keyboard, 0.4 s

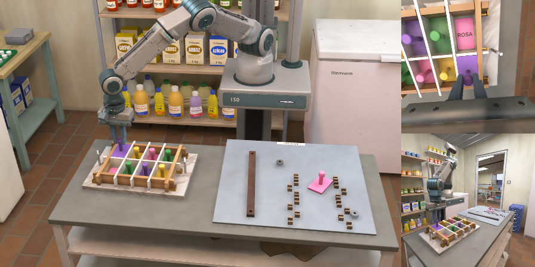R -305 910 1400, 0 100 0, -98 0 19, 18. Base. Camera 1009, -2 54 84, 100 3 0

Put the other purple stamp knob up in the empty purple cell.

> f10 x18
